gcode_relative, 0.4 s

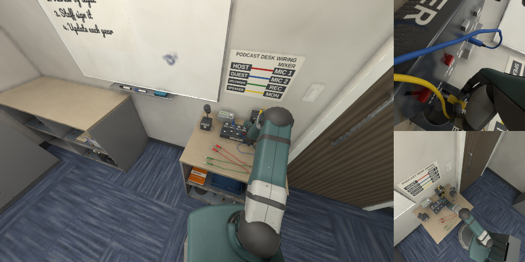R 714 -271 88, 47 -80 -38, 86 51 0, 2, tips 16 33 107, 18 55 110, 7 45 63. Base. Camera 18 172 790, 68 -1 -74, -2 -100 0

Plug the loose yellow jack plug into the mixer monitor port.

G91 G1 X-1.9 Y0.8 Z-16.6 A1.1 B0.5 C-0.1 S0.0
M100 (thumb) 1.6 8.5 -8.2
M100 (index) 2.0 -6.0 -9.2
M100 (middle) 0.0 0.0 -1.2
